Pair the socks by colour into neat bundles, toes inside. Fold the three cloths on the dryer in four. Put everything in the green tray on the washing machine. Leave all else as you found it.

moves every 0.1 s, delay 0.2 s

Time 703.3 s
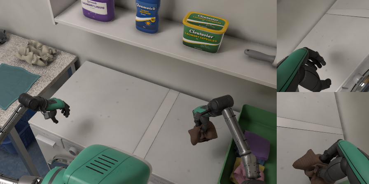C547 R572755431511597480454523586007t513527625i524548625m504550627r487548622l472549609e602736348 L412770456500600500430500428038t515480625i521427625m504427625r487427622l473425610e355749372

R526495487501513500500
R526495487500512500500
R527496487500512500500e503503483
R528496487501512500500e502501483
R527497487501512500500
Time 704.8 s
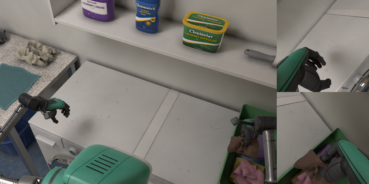C547 R615753414497598482516518597007t511527625i521548625m504550627r487548622l472549609e606743327 L412770456500600500430500428038t515480625i521427625m504427625r487427622l473425610e355750372

R529508502500511500500
R525509504500509499500
R520512508500507499500
R517515511500506500500
R515519515499505500500
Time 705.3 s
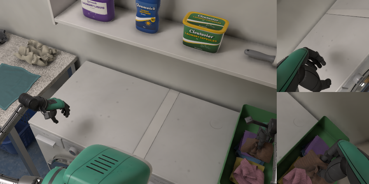C547 R630756413494598484536518592007t511527624i521548625m504550627r487548622l472549609e606744327 L412769456500600500430500428038t515480625i521427625m504427625r487427622l473425610e355750372

R515522518498504500500e498496514
R514525519498503500500e499495516
R513524520498502501500
R511525519497501501500
R510524520496501502500
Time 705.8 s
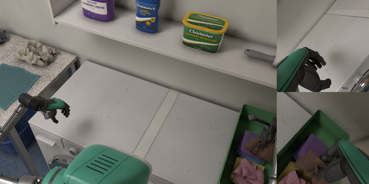C547 R638766421492598482543520588006t511527624i521548625m504550627r487548622l472549609e606743334 L412769456500600500430500428038t515480625i521427625m504427625r487427622l473425610e355749372

R509524520495500502500
R509524519496500502500
R509524518497500501500
R509523518
R508521517
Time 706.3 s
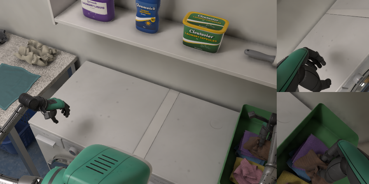C547 R644780432488596474542528586006t511527625i521548625m504550627r487548622l472549609e603743351 L412770456500600500430500428038t515480625i521427625m504427625r487427622l473425610e355749372

R507518515
R506514511
R504510508
R502505505
hold
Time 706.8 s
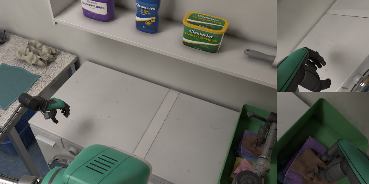C547 R647789438488596474542529586007t511527625i521548625m504550627r487548622l472549609e599745360 L412770456500600500430500428038t515480625i521427625m504427625r487427622l473425610e355749372

hold
hold
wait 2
Rt506518495i499496498m500497497r500504501l499505501
R501500500t505503499i500515503m500511499r499517502l498517502
Rt504491500i500526501m500522499r500525501l499524501
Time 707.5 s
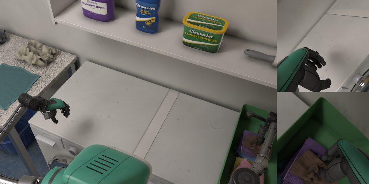C547 R648790440488596474542529586007t511527625i521548625m504551627r487548622l472549609e598745362 L412770456500600500430500428038t515480625i521427625m504427625r487427622l473425610e355749372

Rt503486500i500523499m500523498r500524500l501522499
Rt501485500i500518498m500517499r501513498
Rt501490500i500508499m500507500r501506498l502508499
Rt501494500i500502500m500502500r501502499
hold
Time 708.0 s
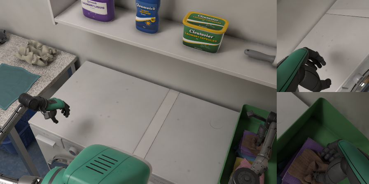C547 R648790440488596474543529586047t515515624i521577625m504578625r487576622l472577610e598745362 L412770456500600500430500428038t515480625i521427625m504427625r487427622l473425610e355749372

hold
R500499500t499500500
R500499500501500500500t500504500i500498500m500499500r500497500l500497500
R501498500503500500500t500511499i500495499m500497499r500494500l500494500
R502495501504500499500t501517498i500492499m500496499
R502492503506500498500m500496499r500496500l500496500
R502488503506500497500t500506500m500497500r500496500l500496500
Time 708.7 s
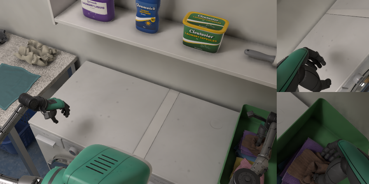C547 R648790440488596475543528586045t516516624i521575625m504577625r488575622l473577609e599745361 L412770456500600500430500428038t515480625i521427625m504427625r487427622l473425610e355749372

R501485501506500497500t499500500m500497500r500495500l500495500
R500482499506500497500t499498501m500497501r500495500l500495500
R499481498506500497500t499497501e506494482
R498482496506500497500t499491501i500507501m500505501r500509500l500509500
R497485494505500498500t500491501i500509501m500507500r500509500l500511500
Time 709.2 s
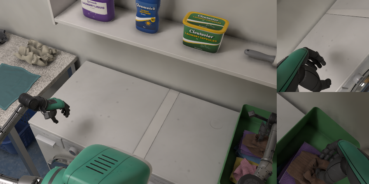C547 R649784441492599485543517588029t516526623i521569625m504571625r488567622l473570609e601745355 L412770456500600500430500428038t515480625i521427625m504427625r487427622l473425610e355749372

R497486493504500498500r500509500l500510500
R496488492503500499500t500497500i500503500r500505500
R494489490503500499500r500503500
R493490487503500499500
R493491485503500498500
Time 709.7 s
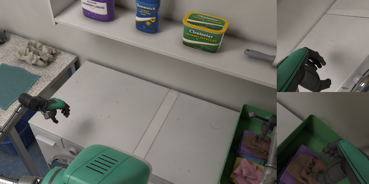C547 R647776438496600494544507589046t515516624i521578625m504578625r488578622l472580610e605743344 L412769456500600500430500428038t515480625i521427625m504427625r487427622l473425610e355749372

R492491484503500499500
R492491484502500499500
R492492485502500499500
R491493485502500499500
R492493485502500499500
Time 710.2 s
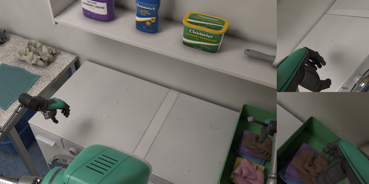C547 R644772432499600498544502590046t515516624i521578625m504578625r488578622l472581610e606745334 L412769456500600500430500428038t515480625i521427625m504427625r487427622l473425610e355749372

R492493486502500499500
R492493486503500499500
R492493486503499499500
R492493486502499499500
R492494486502499499500
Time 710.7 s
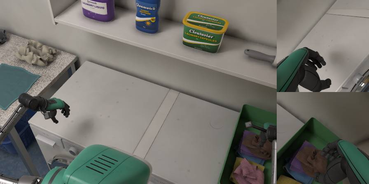C547 R639768424502600504544496590046t515516624i521578625m504578625r488578622l472581610e606748322 L412770456500600500430500428038t515480625i521427625m504427625r487427622l473425610e355749372

R492494486502499499500
R492494485502499500500
R491494486502499500500
R491495487502499499500
R493496488
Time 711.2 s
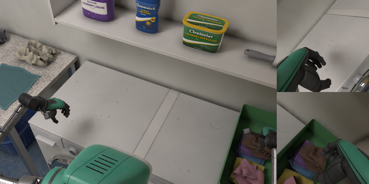C547 R636765418503600507543492590046t515516624i521578625m504578625r488578622l472581610e606750316 L412770456500600500430500428038t515480625i521427625m504427625r487427622l473425610e355749372

R495497490501499500500
R496498493501499500500
hold
R499499499
hold
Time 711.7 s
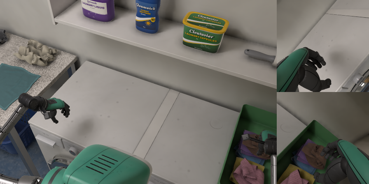C547 R633763412504599510541489590046t515516624i521578625m504578625r488578622l472581610e604752310 L412770456500600500430500428038t515480625i521427625m504427625r487427622l473425610e355749372

hold
R500498499499501501500
R501495499498502501500
R502491498496503502500
R503489498495504502500
R503486497494505503500
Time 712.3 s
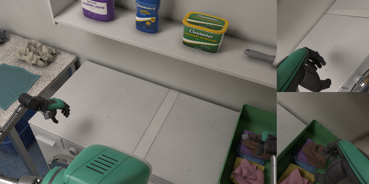C547 R632763412504600509542491590046t515516624i521578625m504578625r488578622l472581610e605752311 L412769456500600500430500428038t515480625i521427625m504427625r487427622l473425610e355749372

R504485497493506504500
R504484497493507504500
R504484497493507504500
R504483497493506504500
R504484497493506505500
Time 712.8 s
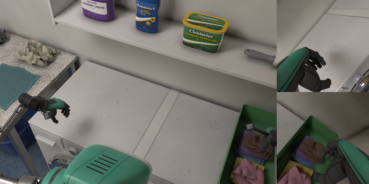C547 R634755410498600497552504585046t515516624i521578625m504578625r488578622l472581610e606747320 L412770456500600500430500428038t515480625i521427625m504427625r487427622l473425610e355749372

R504486497493506504500
R504488497494505504500e498487515
R503490498496504503500
R502493498498503502500
R500496499
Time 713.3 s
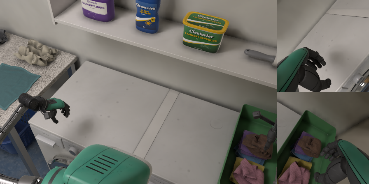C547 R636748408489598486559517579046t515516624i521578625m504578625r488578622l472581610e606742328 L412770456500600500430500428038t515480625i521427625m504427625r487427622l473425610e355749372

hold
hold
R500500500
R500500500499500500500
hold
R500500500
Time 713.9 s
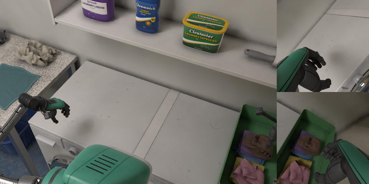C547 R636746408488598485561519577046t515516624i521578625m504578625r488578622l472581610e606741329 L412770456500600500430500428038t515480625i521427625m504427625r487427622l473425610e355749372

R501501500501500499500t500499500
R502503501502499498500
R504506503504498497500
R506510504505497497500
R507513506506497496500
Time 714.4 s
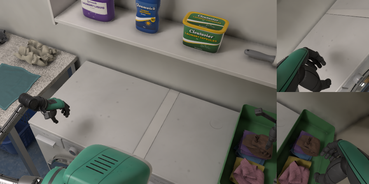C547 R637747408490599486560517578047t515515624i521578625m504578625r488578622l472581610e606741329 L412770456500600500430500428038t515480625i521427625m504427625r487427622l473425610e355749372

R508516507507496494500
R508517507509496493500
R508517507509496494500
R508517507509496495500
R508518507509496495500
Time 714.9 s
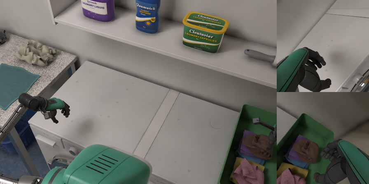C547 R641755412499600498556502583047t515515624i521578625m504578625r488578622l472581610e606746323 L412770456500600500430500428038t515480625i521427625m504427625r487427622l473425610e355749372

R508519507509497494500
R507519507509497494500
R507518507509497495500
R507519506509497495500
R506519507509497495500
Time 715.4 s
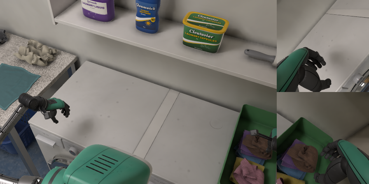C547 R645764416508599513550484585047t515515624i521578625m504578625r488578622l472581610e605751315 L412770456500600500430500428038t515480625i521427625m504427625r487427622l473425610e355749372

R506519507510497495500
R506519507509497495500
R506519506509497495500
R505520506507498496500
R504521504506499497500
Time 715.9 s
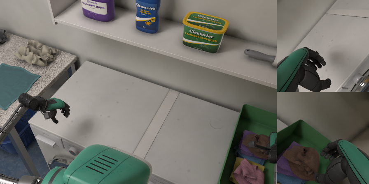C547 R649775421516594531542465584047t515515624i521578625m504578625r488578622l472581610e604754307 L412769456500600500430500428038t515480625i521427625m504427625r487427622l473425610e355749372

R502520503504500498500
R501518502503500499500
R501515502502500499500
R501511501
R500507500
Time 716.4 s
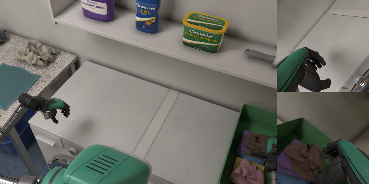C547 R650784423518591537540458582047t515515624i521578625m504578625r488578622l472581610e603755305 L412770456500600500430500428038t515480625i521427625m504427625r487427622l473425610e355749372

hold
hold
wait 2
R500501501t500503500i500497500m500497500r500497500l500499499
R501502501t500509500i500491500m500492500r500492500l500494499
R501503502t500512500i500488500m500489500r500488500l500489500
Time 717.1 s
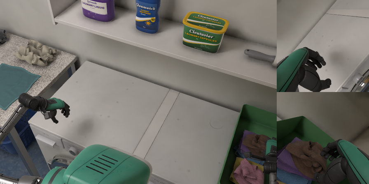C547 R650786423519591538540458581047t515515624i521578625m504578625r488578622l472581610e603755305 L412770456500600500430500428038t515480625i521427625m504427625r487427622l473425610e355749372

R501503503t500505500i500498500m500499500r500494500l500493500
R501502503t500499500i500498500m500499500r500499500l500498500
R502500503t500503500i500497500m500497500r500498500l500497500
R502499503t500505499i500495499m500497500r500495500l500494500
R501499503t500501500i500497500r500498500l500498500
